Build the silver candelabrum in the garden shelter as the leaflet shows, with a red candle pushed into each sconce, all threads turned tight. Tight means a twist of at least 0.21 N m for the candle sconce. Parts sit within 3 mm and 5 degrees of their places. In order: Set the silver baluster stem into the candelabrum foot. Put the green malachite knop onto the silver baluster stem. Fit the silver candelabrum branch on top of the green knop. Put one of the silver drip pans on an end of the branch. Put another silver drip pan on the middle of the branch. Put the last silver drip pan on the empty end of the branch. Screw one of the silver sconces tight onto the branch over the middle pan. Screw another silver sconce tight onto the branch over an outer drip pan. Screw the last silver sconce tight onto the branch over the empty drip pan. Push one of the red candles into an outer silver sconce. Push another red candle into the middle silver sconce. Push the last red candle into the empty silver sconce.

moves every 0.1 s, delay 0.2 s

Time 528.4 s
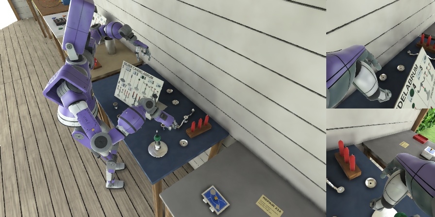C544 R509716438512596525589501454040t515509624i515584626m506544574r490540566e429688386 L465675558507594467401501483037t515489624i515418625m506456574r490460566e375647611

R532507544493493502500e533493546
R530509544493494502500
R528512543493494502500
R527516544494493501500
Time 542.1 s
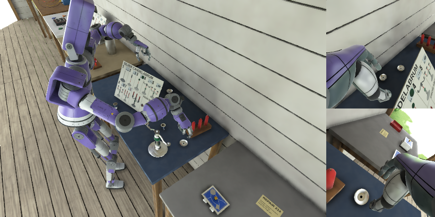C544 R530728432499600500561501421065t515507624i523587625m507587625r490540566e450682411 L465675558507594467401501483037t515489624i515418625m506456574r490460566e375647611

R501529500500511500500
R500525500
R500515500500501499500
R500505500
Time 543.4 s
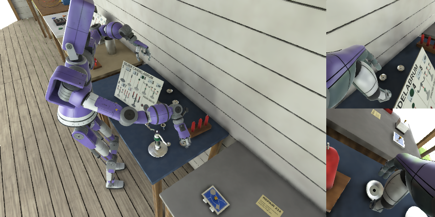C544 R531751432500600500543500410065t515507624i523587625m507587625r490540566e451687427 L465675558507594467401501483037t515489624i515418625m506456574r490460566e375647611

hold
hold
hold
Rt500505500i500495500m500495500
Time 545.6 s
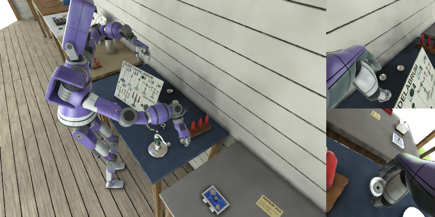C544 R530746432500600500544500410047t515515625i524577626m506577625r490541563e451687425 L465675558507594466401501483037t515489624i515418625m506456574r490460566e375647611

R481455478500493502500r500500501e488490457
R479457476500492502500e487488458
R477459474500493502500e484487460
R475459471500493502500r500500501e482484461
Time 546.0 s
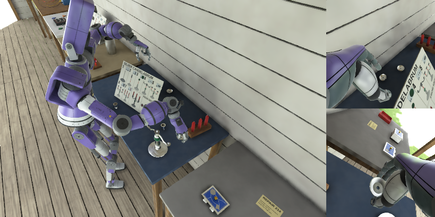C544 R523726424499600499553500415047t515515625i524577626m506577625r490540564e447683407 L464675558507594466401501483037t515489624i515418625m506456574r490460566e375647611

R474461470500493502500
R473467470500493502500
R476478474500494502500
R481493479
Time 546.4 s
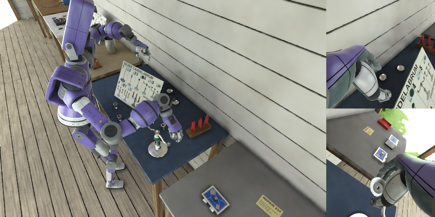C544 R513709411498600499562501421047t515515625i524577626m506577625r490540565e439677390 L464675558507594466401501483037t515489624i515418625m506456574r490460566e375647611

R488501486500499501500
hold
hold
hold
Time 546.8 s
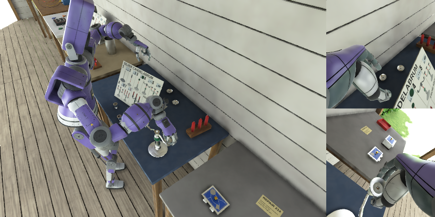C544 R505706404496600499565501424047t515515625i524577626m506577625r490540565e431674380 L464675558507594466401501483037t515489624i515418625m506456574r490460566e375647611

R500502500
R501504499
R501505499501500500500
R500506500
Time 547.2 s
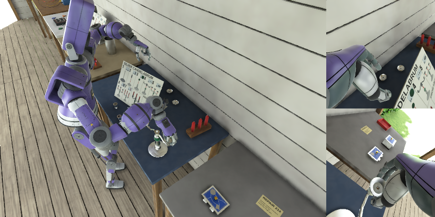C544 R505707404496600499565502424047t515515625i524577626m506577625r490540565e431674380 L464675558507594466401501483037t515489624i515418625m506456574r490460566e375647611

R500506500
R500506500
R500505500
R500505500
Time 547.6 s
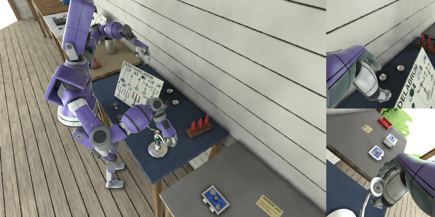C544 R506709404496600500565502424047t515515625i524577626m506577625r490540565e430674380 L464675558507594466401501483037t515489624i515418625m506456574r490460566e375647611

R500505500
R500506500
R500506500
R500506500
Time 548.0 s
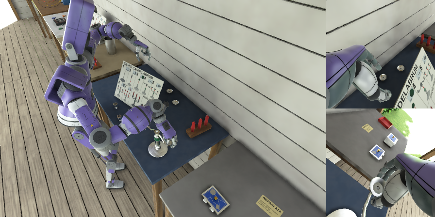C544 R506711403496600500565502424047t515515625i524577626m506577625r490540565e430675380 L464675558507594466401501483037t515489624i515418625m506456574r490460566e375647611

R500504500
R500502500
hold
hold
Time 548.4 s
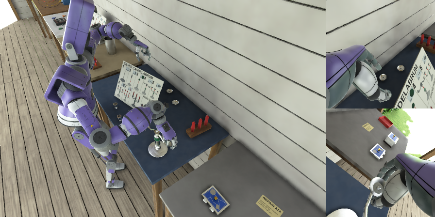C544 R506713403496600500565502424047t515515625i524577626m506577625r490540565e430676380 L464675558507594466401501483037t515489624i515418625m506456574r490460566e375647611

Rm500499500
Rt500501500m500499500
Rt500499500i500501500m500501500
hold
Rt500498500i500502500m500502500
Rt500497500i500503500m500503500
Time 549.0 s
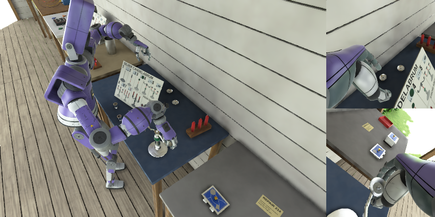C544 R506714403496600500565502424048t515514625i524577626m506577625r490540565e430676380 L464675558507594466401501483037t515489624i515418625m506456574r490460566e375647611

Rt500495500i500506500m500505500
Rt500493500i500509500m500508500
Rt500495500r500500501
hold
